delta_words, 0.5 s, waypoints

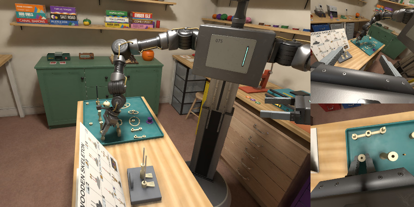R -253 666 899, -42 89 -21, -44 0 90, 19. L 384 259 539, -80 28 54, 56 0 83, 110. Base. Camera 726, 3 45 89, 100 -8 0

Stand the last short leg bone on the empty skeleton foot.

R right 16 up 47 near 18 tipaway 0 close 10 L right 0 B500500500
